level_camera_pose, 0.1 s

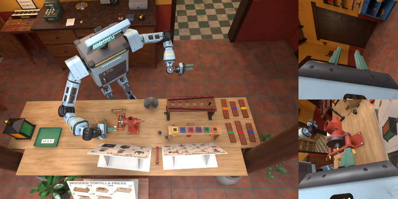R -340 1268 503, 73 56 39, 2 55 -83, 0. L 335 1272 1109, 99 -2 12, 2 100 1, 42. Base. Camera 1454, -4 86 51, 100 5 0
R415817376573556539502555417000 L584818527599498512502600501042 B500500500

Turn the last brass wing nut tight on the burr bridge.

R415818373573558536500553415000 L584818526599498512502600502042
